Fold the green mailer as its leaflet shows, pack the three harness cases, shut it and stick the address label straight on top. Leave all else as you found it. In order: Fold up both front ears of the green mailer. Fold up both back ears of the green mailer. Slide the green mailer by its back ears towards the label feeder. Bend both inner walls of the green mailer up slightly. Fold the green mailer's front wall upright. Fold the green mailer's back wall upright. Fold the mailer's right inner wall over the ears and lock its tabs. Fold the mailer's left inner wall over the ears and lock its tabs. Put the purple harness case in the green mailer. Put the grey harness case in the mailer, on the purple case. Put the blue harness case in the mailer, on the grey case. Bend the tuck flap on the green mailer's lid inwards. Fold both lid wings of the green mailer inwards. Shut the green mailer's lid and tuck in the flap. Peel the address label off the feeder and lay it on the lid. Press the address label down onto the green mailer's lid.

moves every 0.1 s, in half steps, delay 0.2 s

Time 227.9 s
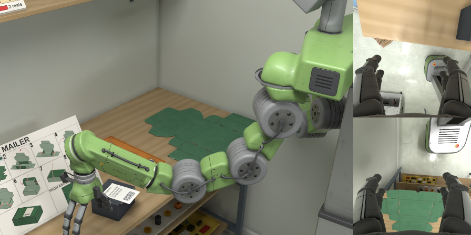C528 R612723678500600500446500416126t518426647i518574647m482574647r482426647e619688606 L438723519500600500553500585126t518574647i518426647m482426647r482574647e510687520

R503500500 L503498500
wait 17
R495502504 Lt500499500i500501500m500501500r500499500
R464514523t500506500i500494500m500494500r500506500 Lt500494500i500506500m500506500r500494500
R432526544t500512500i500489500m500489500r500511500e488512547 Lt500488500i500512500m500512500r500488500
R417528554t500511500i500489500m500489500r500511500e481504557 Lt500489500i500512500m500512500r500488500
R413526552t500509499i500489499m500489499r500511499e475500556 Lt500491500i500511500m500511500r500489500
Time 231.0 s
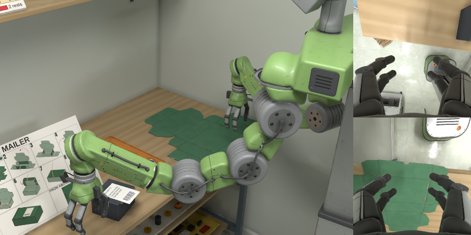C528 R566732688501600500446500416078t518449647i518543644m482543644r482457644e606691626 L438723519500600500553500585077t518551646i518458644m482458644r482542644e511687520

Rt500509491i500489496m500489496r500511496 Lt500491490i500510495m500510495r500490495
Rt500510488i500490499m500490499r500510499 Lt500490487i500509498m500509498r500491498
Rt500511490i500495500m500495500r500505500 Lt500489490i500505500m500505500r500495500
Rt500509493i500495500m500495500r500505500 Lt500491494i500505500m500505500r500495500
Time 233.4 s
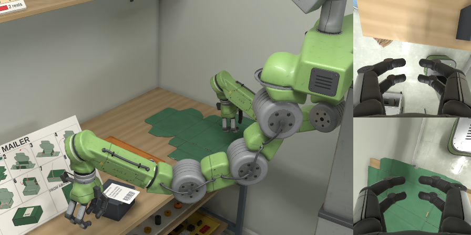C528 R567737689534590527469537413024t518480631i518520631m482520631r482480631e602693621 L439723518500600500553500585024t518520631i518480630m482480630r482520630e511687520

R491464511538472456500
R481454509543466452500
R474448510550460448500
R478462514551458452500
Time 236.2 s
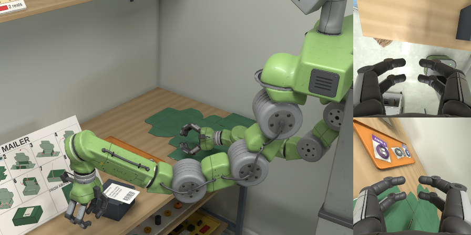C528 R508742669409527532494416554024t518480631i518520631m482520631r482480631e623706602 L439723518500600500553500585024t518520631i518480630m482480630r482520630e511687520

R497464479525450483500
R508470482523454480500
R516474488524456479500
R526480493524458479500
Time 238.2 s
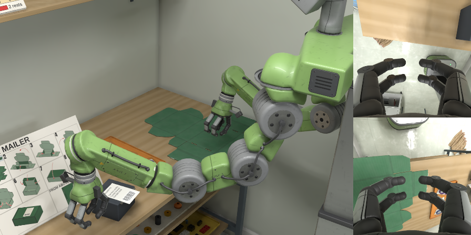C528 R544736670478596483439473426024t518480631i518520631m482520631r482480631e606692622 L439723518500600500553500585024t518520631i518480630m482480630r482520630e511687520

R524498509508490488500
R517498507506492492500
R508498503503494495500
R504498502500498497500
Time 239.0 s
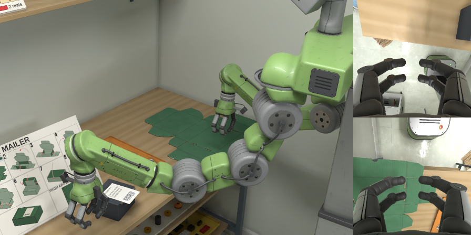C528 R552736673494599489447487416024t518480631i518520631m482520631r482480631e605690622 L439723518500600500553500585024t518520631i518480630m482480630r482520630e511687520

L505502496497504500500
R503500500 L506506489492510499500
L507510483486516499500
L508512479480522499500
L510514472475528496500
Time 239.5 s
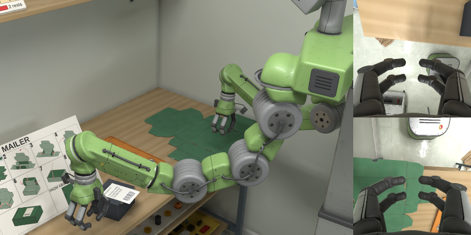C528 R552736673493599489447487416024t518480631i518520631m482520631r482480631e605690622 L439724517501600496558503582024t518520631i518480630m482480630r482520630e511687521

L512514465468534494500
L514512461464540492500
L513508457460546487500
L510502454453550483500
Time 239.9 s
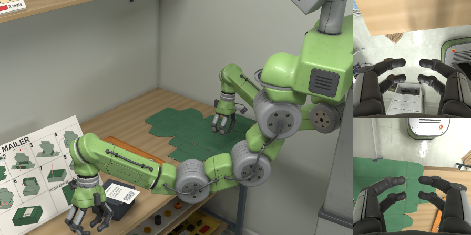C528 R552736673493599489447487416024t518480631i518520631m482520631r482480631e605690622 L441727509501597475575516564024t518520631i518480630m482480630r482520630e514689523

L509494452448556477500
L504482454441562469500
L501470459436566463500
L495458467429568456500
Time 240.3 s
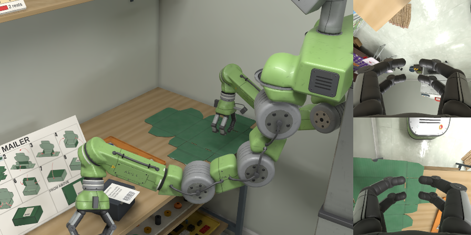C528 R552736673493599489447487416024t518480631i518520631m482520631r482480631e605690622 L443727498498582442596518522024t518520631i518480630m482480630r482520630e518692526

L489444481421570449500
L480432502415570442500
L474422525408566434500
L468418555398564430500
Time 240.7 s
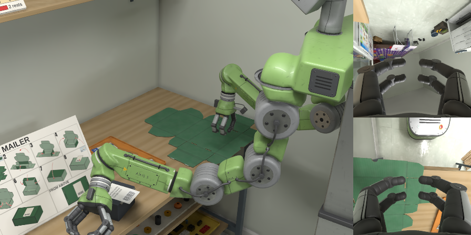C528 R552736673493599489447487416024t518480631i518520631m482520631r482480631e605690622 L440715491481544412593479469024t518520631i518480630m482480630r482520630e526697530

L465420587387560426500
L467428620376554425500
L473442654364548427500e552514502
Re498508501 L483464687353542432500e554510498
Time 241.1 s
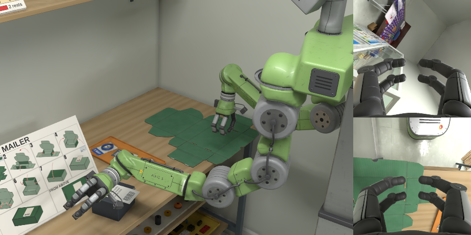C528 R552736673493599489447487416024t518480631i518520631m482520631r482480631e605690622 L431696506448492415546413480024t518520631i518480630m482480630r482520630e535701533

L503496716342538441500e554510492
L530530734332536454500
L565558744323534474500
L604576736326536499500
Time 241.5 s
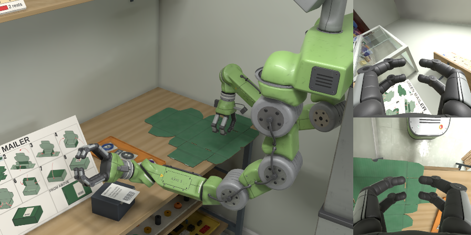C528 R552736673493599489447487416024t518480631i518520631m482520631r482480631e605691622 L428690551414458470508432573024t518520631i518480630m482480630r482520630e547703532

L631574701347536520500
L645568665365536534500
L630572633377534536500
L579574590398524520500e523504480
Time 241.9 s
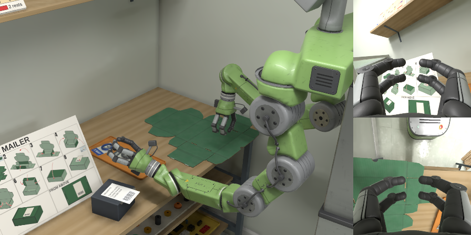C528 R552736673493599489447487416024t518480631i518520631m482520631r482480631e605691622 L452706601417465543526544586024t518520631i518480630m482480630r482520630e559706527

L525570555422512502500
L499562535437508489500
L498556528444508482500
L508552525447512480500e486490515
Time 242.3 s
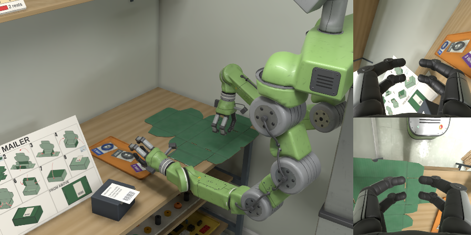C528 R552736673493599489447487416024t518480631i518520631m482520631r482480631e605691623 L465723619428499569528591532024t518520631i518480630m482480630r482520630e565706523

L523546523450518480500e485494516
L533542519452524481500e485492516
L540536513453528483500e485490516
L548532509454532484500
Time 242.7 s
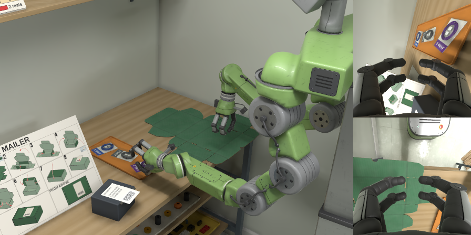C528 R552736673493599489447487416024t518480631i518520631m482520631r482480631e605691623 L467736624437535569542591492024t518520631i518480630m482480630r482520630e562704526

L552524505458534486500
L555518499460538487500
L559510494461542489500
L559504491465544491500e485488516
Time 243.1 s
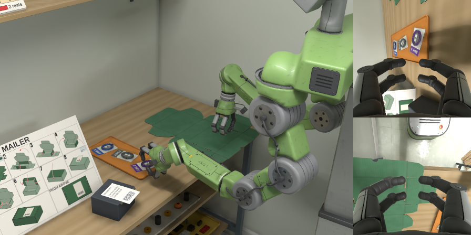C528 R552736673493599489447487416024t518480631i518520631m482520631r482480631e605691623 L479743626458563565543577453024t518520631i518480630m482480630r482520630e559701529

L558498487469544492500e486492515
L555494481471546494500e486492515
L550492478472546495500e486490515
L546488476476546497500e486490515
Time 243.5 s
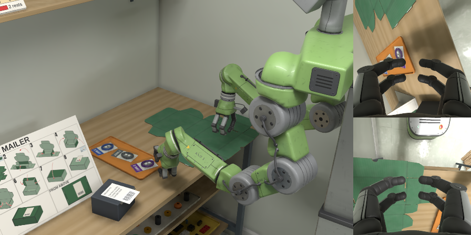C528 R552736673493599489447487416024t518480631i518520631m482520631r482480631e605691623 L492744623482581556526559424024t518520631i518480630m482480630r482520630e557699532

L541484474479544497500
L534484472480542499500
L530484471482540500500
L523484472484538500500e489490512
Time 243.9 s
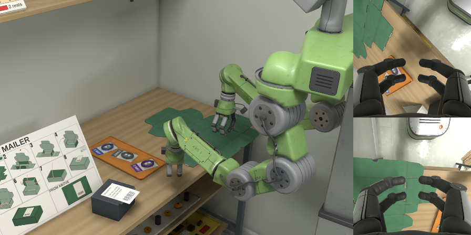C528 R552736673493599489447487416024t518480631i518520631m482520631r482480631e605691623 L502742618500590544498544410024t518520631i518480630m482480630r482520630e555697534

L519484473486536502500e489494512
L516484476487532503500e491494511
L511486477489530502500e492494509
L508486479490526501500e492494509
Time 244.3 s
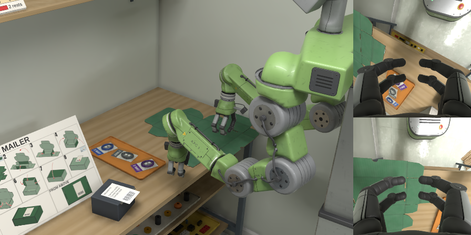C528 R552736673493599489447487416024t518480631i518520631m482520631r482480631e605691623 L507739612509594532472533410024t518520631i518480630m482480630r482520630e553695536

L505488482491522502500
L505490485494518502500
L504492486496514501500
L502494490496512501500
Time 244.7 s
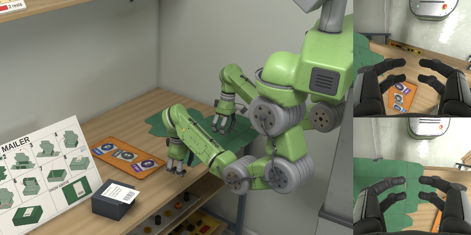C528 R552736673493599489447487416024t518480631i518520631m482520631r482480631e605691623 L509736607512596524454527415024t518520631i518480630m482480630r482520630e552694537

L500494494
L502496496
L503500497500502500500
L502500499
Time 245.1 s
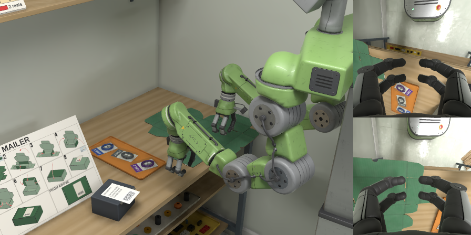C528 R552736673493599489447487416024t518480631i518520631m482520631r482480631e605691623 L509735606513597521448524418024t518520631i518480630m482480630r482520630e552692537

L502498499500500500500
hold
B500498499
B501490497
B503478494
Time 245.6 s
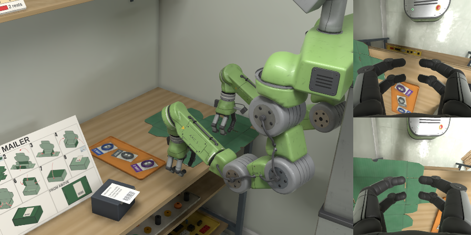C528 R552736673493599489447487416024t518480631i518520631m482520631r482480631e605691623 L509735606513597520448524418024t518520631i518480630m482480630r482520630e552692537

L504500504 B505467490
B505457487
B506450485
B507446484
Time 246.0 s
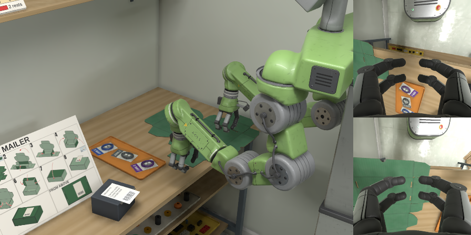C528 R557735681494599490445488417024t518480631i518520631m482520631r482480631e609691631 L513735614514597521447525419024t518520631i518480630m482480630r482520630e555692546

B507445483
B506447484
B505451485
B505458487
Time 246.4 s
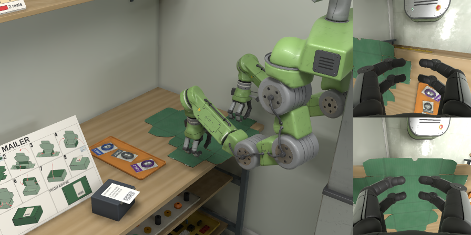C528 R575736706493599489441487420024t518480631i518520631m482520631r482480631e624691651 L527735641514597519443524422024t518520631i518480630m482480630r482520630e565692570

B504467490
B503478493
B501490497
hold
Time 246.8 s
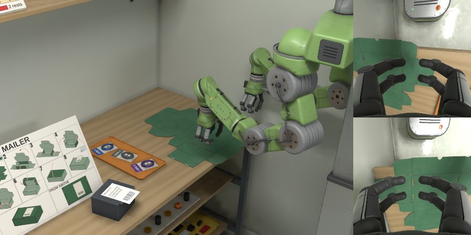C528 R589736724492599489438487423024t518480631i518520631m482520631r482480631e636691668 L540735662515597519439524424024t518520631i518480630m482480630r482520630e574692589

hold
hold
hold
hold
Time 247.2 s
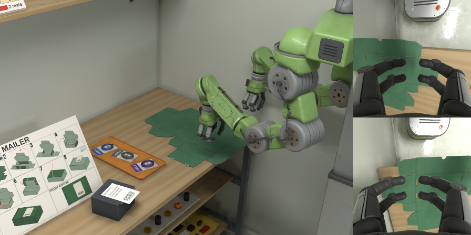C528 R591736726492599490438487423024t518480631i518520631m482520631r482480631e638691670 L541735663515597519439524424024t518520631i518480630m482480630r482520630e576692591

hold
hold
hold
hold
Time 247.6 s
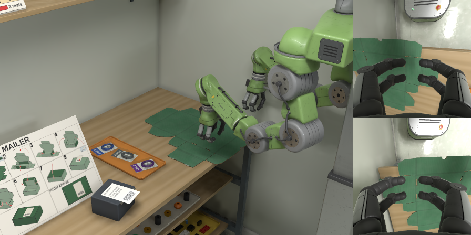C528 R591736726492599490438487423024t518480631i518520631m482520631r482480631e637691670 L541735664515597519439524424024t518520631i518480630m482480630r482520630e576692591

R500500497 L500502497
R501514499e499514501 L501514499e499514501
R501530499e499530501 L501530499e499530501
R501542499e500542500 L501542499e500540500
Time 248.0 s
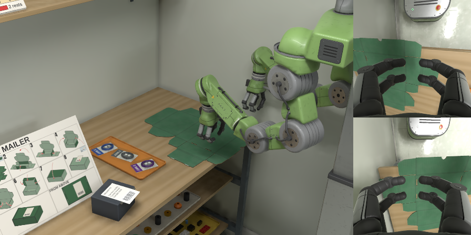C528 R591736726492599490438487423024t518480631i518520631m482520631r482480631e637691670 L541735664515597519439524424024t518520631i518480630m482480630r482520630e576692591

R501548499e500546500 L500548500e500544500
R501546499e499546501 L500546497e499546501
R500540497e499544501 L500540497e499544501
R500530497e499536501 L501530499e499538501
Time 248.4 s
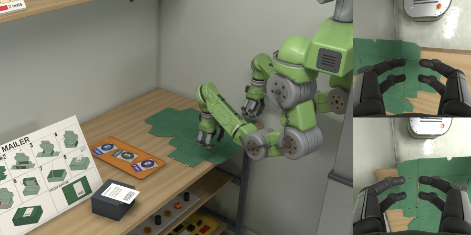C528 R591745726492599490438487423024t518480631i518520631m482520631r482480631e638700670 L541744664515597519439524424024t518520631i518480630m482480630r482520630e576701591

Re499520501 Le499522501
hold
hold
R501500499
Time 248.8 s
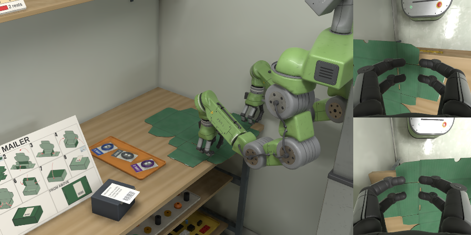C528 R591752726492599490438487423024t518480631i518520631m482520631r482480631e638707670 L541751664515597519439524424024t518520631i518480630m482480630r482520630e576708591

hold
R501502501 L501504499
R512522511 L504524498
R525546520 L508546500
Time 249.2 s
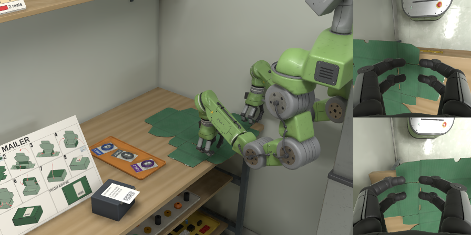C528 R591752726492599490438487423024t518480631i518520631m482520631r482480631e637707670 L541751664515597519439524424024t518520631i518480630m482480630r482520630e576708591

R525556520503500500500 L510556498
R518552513 L507554498
R509536505 L504538498
R501520499 L503520500
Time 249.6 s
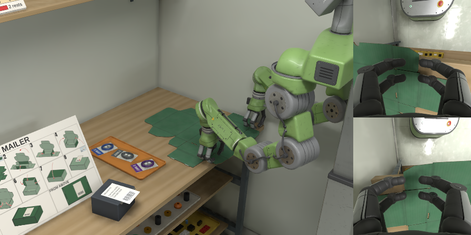C528 R595762730493599490438488423024t518480631i518520631m482520631r482480631e638712671 L542761664516597519439524424024t518520631i518480630m482480630r482520630e577712590

R495508490497500503500 L506508505
R492500485495500506500 L510502509
R494494489 L507496507
R495490490 L507490504r500498500
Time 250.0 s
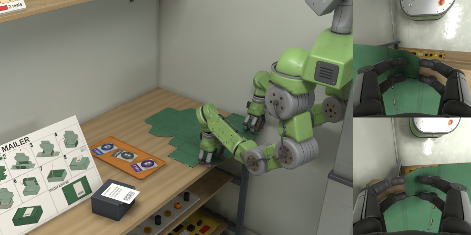C528 R595766730491599489438486423025t518479631i518520631m482520631r482479631e639714670 L543765665515597519439524425025t518521631i518480630m482480630r482521630e577714590

R495486493499500501500r500504499 L506484503t500496498
R495482493t500505498r500505498 L504480504t500495498r500495499
R495478490496500502500t500506497 L506478505
R494476489t500507497r500506497 L509476508i500501500m500501500r500496499
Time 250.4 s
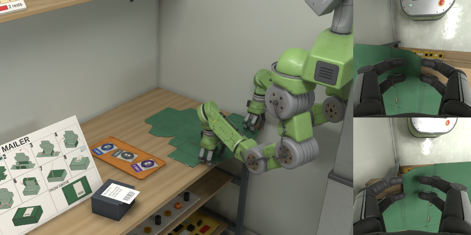C528 R595763729490599488438484423028t518476632i518520631m482520631r482476632e639713670 L544763665515597518439524424028t518524632i518480630m482480630r482523632e577713590

R491476486496500504500t500505497i500497499m500497499 L512474511t500494497i500505498m500505498r500494497
R488474484495500506500t500506497i500494498m500494498r500507497 L513472512t500493497r500493497
R486476482492500506500 L515474516
R485478481492500506500t500505499 L516478518i500502499m500502499
